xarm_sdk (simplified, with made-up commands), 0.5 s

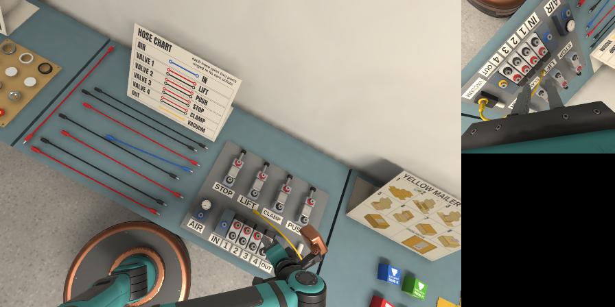R 506 -235 191, 25 36 -90, 15 90 40, 30. Base. Camera 369 -26 961, 33 9 -94, 68 -72 17
arm.set_servo_cartesian([506.2, -235.1, 191.3, 156.0, 10.0, 165.9])
arm.set_gripper_position(228)
base.move(0.0, 0.0, 0.0)

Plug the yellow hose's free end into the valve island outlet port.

arm.set_servo_cartesian([552.4, -159.9, 151.2, 175.7, 13.2, 229.1])
arm.set_gripper_position(251)
